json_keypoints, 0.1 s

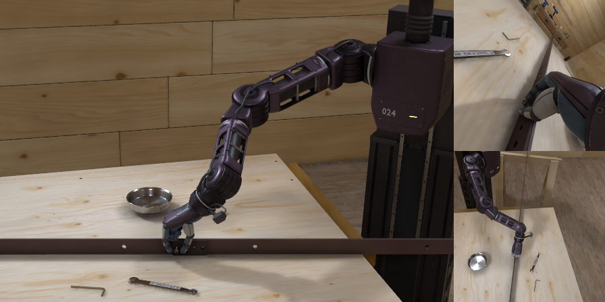R 618 -346 23, -4 -9 -99, 53 -85 5, 9, tips 13 24 105, 13 54 105, 5 37 63, -8 34 56, -18 33 50. Camera 1873 494 886, -80 -46 -38, -50 87 2
{"arm": {"points": [622.9, -335.4, 142.7, 610.1, -334.2, 22.6, 625.2, -358.4, 24.1], "thumb": [12.9, 24.1, 104.5], "index": [13.0, 53.7, 105.2], "middle": [5.4, 36.7, 62.5], "ring": [-8.2, 33.7, 55.7], "little": [-18.1, 32.8, 50.4]}}

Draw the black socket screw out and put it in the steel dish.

{"arm": {"points": [623.0, -335.4, 142.8, 612.2, -337.6, 22.9, 623.2, -355.0, 24.0], "thumb": [12.9, 30.0, 104.5], "index": [13.0, 49.7, 105.2], "middle": [5.3, 36.7, 62.5], "ring": [-8.2, 33.7, 55.8], "little": [-18.0, 32.8, 50.5]}}
